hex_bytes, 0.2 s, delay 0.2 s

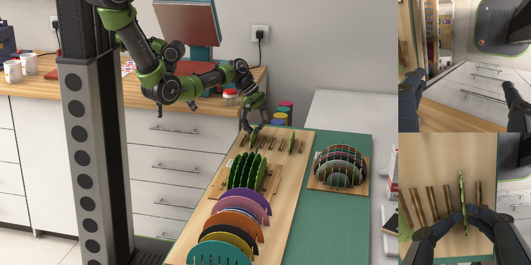R 191 793 1836, 0 100 0, -96 0 29, 7, tips 0 -13 145, 12 11 147, -12 12 146. L -101 748 1927, 29 95 -9, -91 31 28, 126, tips 0 75 145, 12 -74 147, -12 -74 147. Base. Camera 859, -1 40 92, 100 2 0

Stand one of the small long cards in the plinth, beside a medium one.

8008017F2800800800FFF8008208008007EF7FF8007F27FF800800800800800800000800800800800800800800800800800800800
